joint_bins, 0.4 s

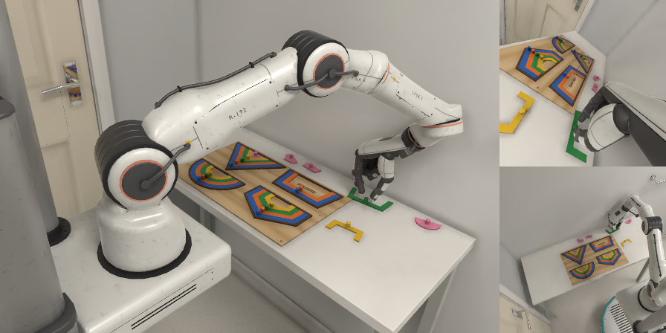R joints 19 61 59 -117 -91 85, 710 -100 45, 0 0 -100, 4 100 0, 6, tips 21 47 176, 22 86 178, 9 62 105, -14 57 94, -30 55 85. Torso joints 551. Base. Camera -235 -553 690, 62 60 -51, 71 -70 3

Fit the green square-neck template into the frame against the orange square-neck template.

128 129 127 128 129 128 11 128 128 128 128 128 128 128 128 128 128 128 128 128 128 128 128 128 128 128
